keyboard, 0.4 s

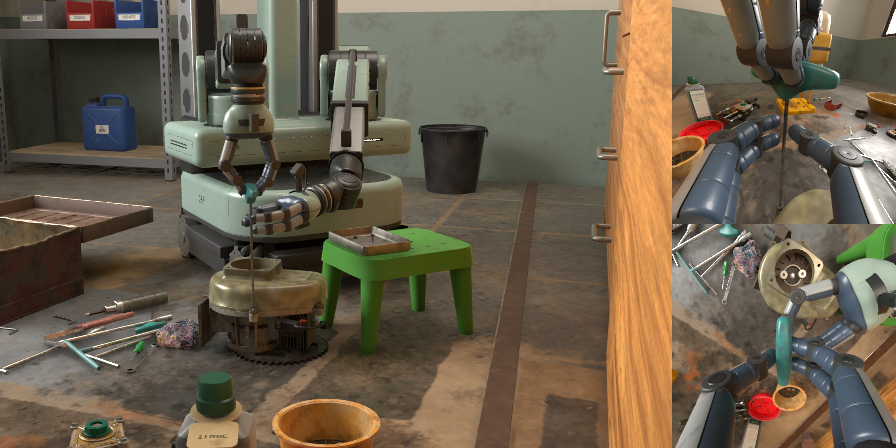R -153 243 1450, 1 100 0, 94 -1 35, 11, tips 0 -15 145, 12 14 146, -12 13 146. L -146 309 1456, -67 11 -74, -74 0 67, 8, tips 0 13 146, 12 -12 147, -12 -12 146. Camera 585, 0 21 98, 100 0 0

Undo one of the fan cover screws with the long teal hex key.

R> s1 q14 x11
